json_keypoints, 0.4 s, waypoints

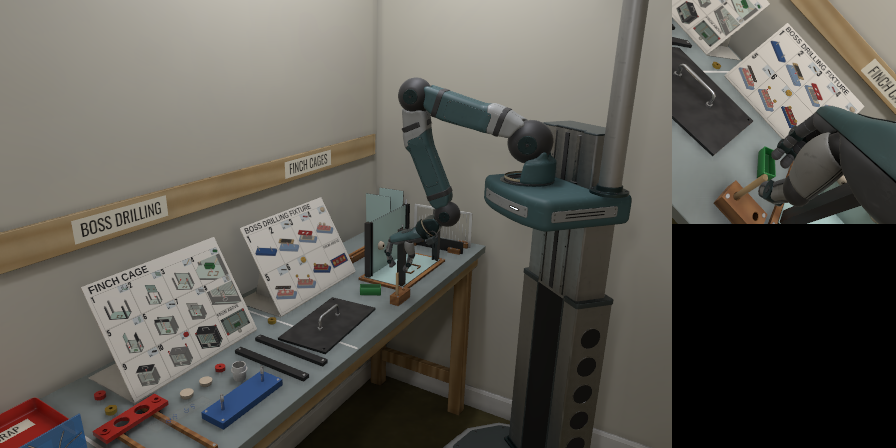R 354 -221 137, 16 -13 -98, 76 -62 21, 29, tips 15 14 124, 21 58 126, 4 56 125. Base. Camera 889 1299 798, -21 -93 -31, -97 23 -2
{"arm": {"points": [335.2, -205.4, 254.0, 335.8, -206.3, 131.6, 372.6, -236.2, 141.6], "thumb": [15.2, 13.5, 124.1], "index": [21.2, 57.6, 125.5], "middle": [4.1, 56.5, 125.3]}, "base": [0.0, 0.0, 0.000]}

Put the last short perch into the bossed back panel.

{"arm": {"points": [334.4, -205.4, 244.9, 335.1, -206.5, 122.6, 371.4, -236.1, 132.4], "thumb": [15.3, 13.7, 124.0], "index": [21.2, 55.9, 125.2], "middle": [4.1, 55.9, 125.0]}}
